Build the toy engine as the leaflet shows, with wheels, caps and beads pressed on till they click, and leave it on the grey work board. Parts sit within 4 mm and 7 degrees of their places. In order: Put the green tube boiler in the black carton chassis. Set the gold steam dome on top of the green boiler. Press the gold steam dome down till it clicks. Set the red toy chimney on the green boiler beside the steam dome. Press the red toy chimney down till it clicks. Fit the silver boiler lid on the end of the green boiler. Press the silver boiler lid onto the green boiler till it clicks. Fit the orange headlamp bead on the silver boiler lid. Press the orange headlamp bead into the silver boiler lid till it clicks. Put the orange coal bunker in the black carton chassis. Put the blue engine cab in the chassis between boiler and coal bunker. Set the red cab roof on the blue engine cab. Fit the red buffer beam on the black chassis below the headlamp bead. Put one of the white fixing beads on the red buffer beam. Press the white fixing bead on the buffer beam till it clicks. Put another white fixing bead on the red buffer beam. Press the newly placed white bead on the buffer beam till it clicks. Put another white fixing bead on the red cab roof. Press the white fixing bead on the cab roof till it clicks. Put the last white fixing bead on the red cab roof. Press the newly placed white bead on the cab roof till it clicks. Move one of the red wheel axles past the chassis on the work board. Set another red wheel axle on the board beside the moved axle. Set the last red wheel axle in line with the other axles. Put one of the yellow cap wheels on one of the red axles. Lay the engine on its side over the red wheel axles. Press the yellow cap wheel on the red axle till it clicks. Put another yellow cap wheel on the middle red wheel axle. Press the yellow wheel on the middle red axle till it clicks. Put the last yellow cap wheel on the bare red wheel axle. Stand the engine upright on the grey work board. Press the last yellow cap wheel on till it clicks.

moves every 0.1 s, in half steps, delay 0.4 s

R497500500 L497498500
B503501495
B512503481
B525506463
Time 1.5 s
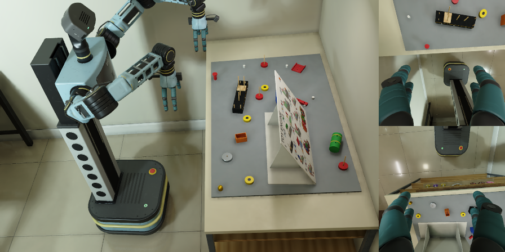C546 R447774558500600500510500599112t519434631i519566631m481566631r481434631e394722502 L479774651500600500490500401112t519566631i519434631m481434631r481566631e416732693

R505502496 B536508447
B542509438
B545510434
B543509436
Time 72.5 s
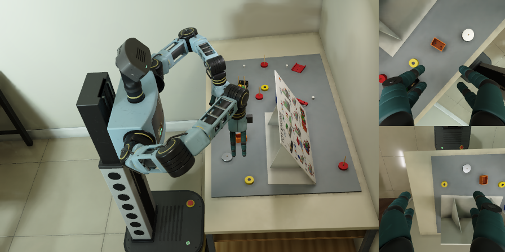C546 R509781499500600500506500600112t519434631i519566631m481566631r481434631e459728441 L500812574511598486420500440062t519539631i519461631m481461631r481539631e464771651

L493520470484508498500
L489540444468516493500
L488560423454522488500
L487580410440526483500
L488590406432526477500
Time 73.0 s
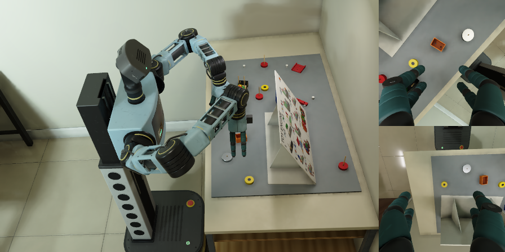C546 R509781499500600500506500600112t519434631i519566631m481566631r481434631e458729441 L500812573511598486420500440062t519539631i519461631m481461631r481539631e464772650

R498500499 L487590410428524473500
L488582419426520469500
L490566427427514468500
L492550434431506466500
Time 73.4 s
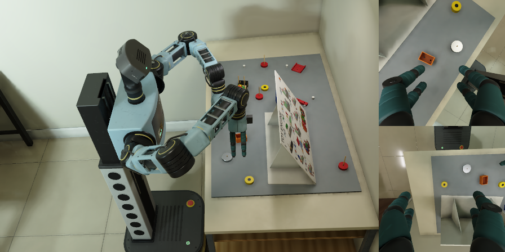C546 R509781498500600500506500600112t519434631i519566631m481566631r481434631e458729441 L498821562513592464414492450062t519539631i519461631m481461631r481539631e462777652

L491532438440496463500
L490518440450488463500
L488506449464484471500
L493502462477484478500
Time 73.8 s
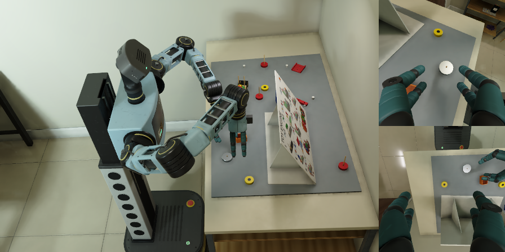C546 R509781498500600500506500600112t519434631i519566631m481566631r481434631e459729441 L497834547518568429407489465062t519539631i519461631m481461631r481539631e455786654

hold
L500500493495492494500
hold
hold
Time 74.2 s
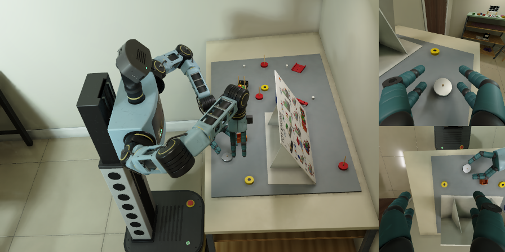C546 R509781498500600500506500600112t519434631i519566631m481566631r481434631e459729441 L497837537532541414407497464062t519539631i519461631m481461631r481539631e450798653

hold
hold
hold
L500510500
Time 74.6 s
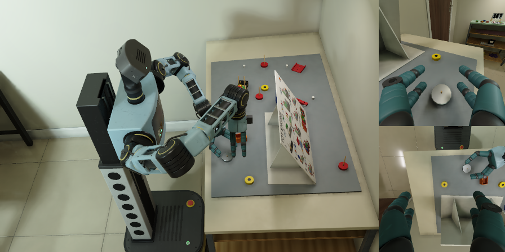C546 R509781498500600500506500600112t519434631i519566631m481566631r481434631e459729441 L497837535538534414409500459062t519539631i519461631m481461631r481539631e445805650

L501520498
L501534498e491522488
L500542497t500494500i500506500m500506500r500494500e488526486
L500538497t500488500i500512500m500512500r500488500e487524488
L498530499t500488500i500512500r500488500e492516491
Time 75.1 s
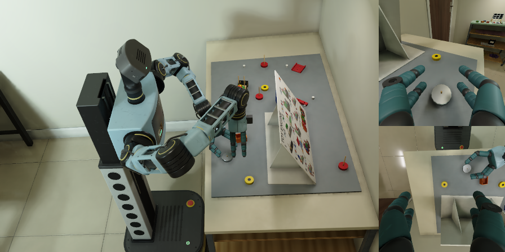C546 R509781498500600500506500600112t519434631i519566631m481566631r481434631e459729441 L497838535539534414409500459062t519539631i519461631m481461631r481539631e445805650

Lt500490500i500511500m500511500r500489500e494510495
Lt500497499i500505499m500505499r500495499
Lt500496498i500508498m500510497r500490497
Lt500495498i500510497m500514496r500486496
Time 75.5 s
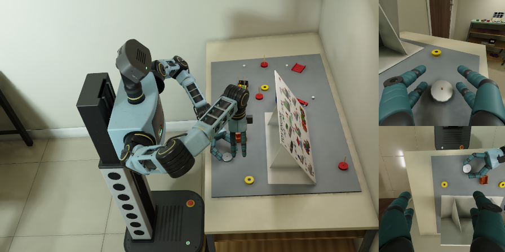C546 R509781498500600500506500600112t519434631i519566631m481566631r481434631e459729441 L497844534539534414409500459053t519534631i519465631m481465632r481535631e443809649

hold
hold
hold
Li500501500
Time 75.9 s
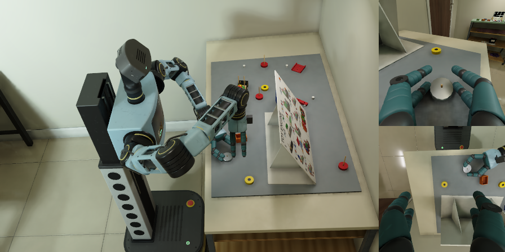C546 R509781498500600500506500600112t519434631i519566631m481566631r481434631e459729441 L497845534539534414409500459034t519525630i519475631m481470632r481529631e442810648

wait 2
L499494502
L499484502
L501464506506502502500
L503446512515506504500
L509434532531512508500
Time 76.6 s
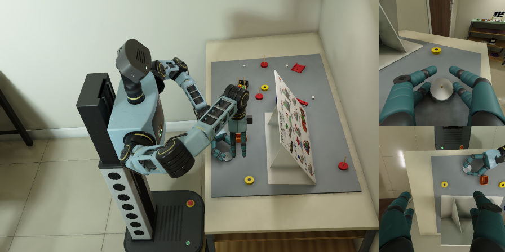C546 R509781498500600500506500600112t519434631i519566631m481566631r481434631e459729441 L497845534539534414409500459021t519521629i519484628m481471631r481529631e442810648

L515432554546518512500i500499500
L520440580558522516500
L522450597565526516500
L524460608568528516500
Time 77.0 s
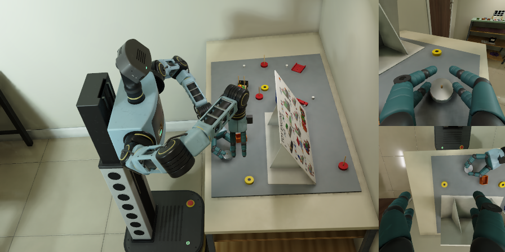C546 R509781498500600500506500600112t519434631i519566631m481566631r481434631e459729441 L498841535537537415408500460021t519521629i519484628m481471631r481529631e444807649

L525468614568530513500
L528476616569530512500
L530482620570528510500
L530490620571528508500
